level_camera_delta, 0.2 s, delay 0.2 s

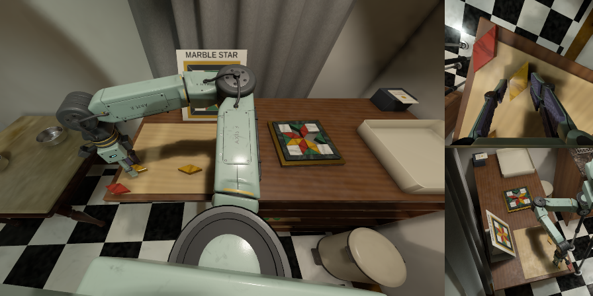R -324 464 278, 0 100 0, -39 0 92, 45. Base. Camera 1303, 0 79 61, 100 0 0

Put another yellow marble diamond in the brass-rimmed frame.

R500500500500500500460 B500500500
